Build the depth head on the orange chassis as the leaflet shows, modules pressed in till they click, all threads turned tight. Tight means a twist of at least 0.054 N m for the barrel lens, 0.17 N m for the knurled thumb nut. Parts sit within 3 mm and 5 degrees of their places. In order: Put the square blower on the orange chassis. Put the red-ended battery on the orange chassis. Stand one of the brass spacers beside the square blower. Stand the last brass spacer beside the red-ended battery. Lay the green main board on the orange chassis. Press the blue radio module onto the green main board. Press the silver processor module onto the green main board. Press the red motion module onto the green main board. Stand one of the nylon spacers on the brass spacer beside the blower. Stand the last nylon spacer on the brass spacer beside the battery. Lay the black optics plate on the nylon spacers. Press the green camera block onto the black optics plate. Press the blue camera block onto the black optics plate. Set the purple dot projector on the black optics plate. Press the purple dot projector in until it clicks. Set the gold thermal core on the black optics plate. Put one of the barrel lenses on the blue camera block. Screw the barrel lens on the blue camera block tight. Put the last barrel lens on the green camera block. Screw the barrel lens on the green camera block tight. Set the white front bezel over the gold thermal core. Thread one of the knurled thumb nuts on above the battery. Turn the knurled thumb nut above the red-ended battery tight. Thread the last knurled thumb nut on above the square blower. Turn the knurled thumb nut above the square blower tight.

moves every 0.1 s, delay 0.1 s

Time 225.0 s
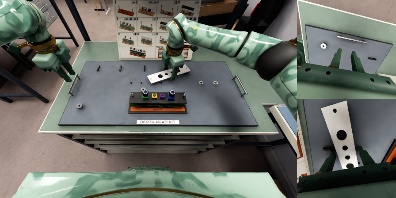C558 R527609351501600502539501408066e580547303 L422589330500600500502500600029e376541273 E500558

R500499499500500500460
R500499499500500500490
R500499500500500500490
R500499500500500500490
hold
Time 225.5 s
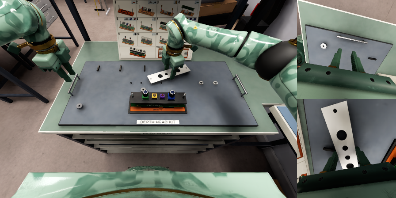C558 R527609351501600502539501408051e580547303 L422589330500600499502500600029e376541273 E500558

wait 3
R500486498500501500500
R498473493500502500500
R492467479500505500500e507487499
R487466465499509500500e509489498
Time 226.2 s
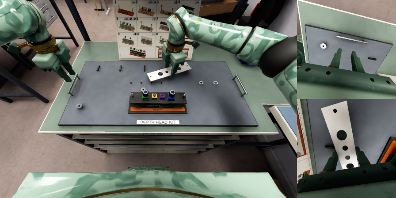C558 R526603350501600502537501407051e581544303 L422589330500600499502501600029e376541273 E500558

R484466457499511500500
R482468454499512500500
R482472454499512500500
R483478455498512500500
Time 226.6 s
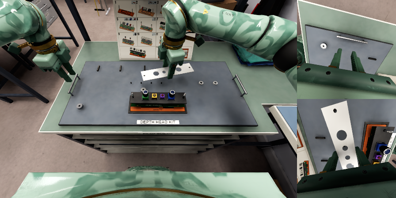C558 R520589334501600502522502402051e585539302 L422590330500600499503501600029e376541273 E500558

R484487458498511500500
R485494462499510500500
R488499468499508500500
R490501474499507501500
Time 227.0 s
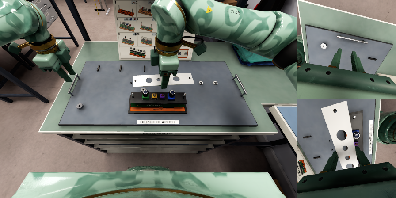C558 R513583316501600502506502400051e583538303 L422590330500600499502501600029e376541273 E500558

R494505485
R498508494
hold
hold
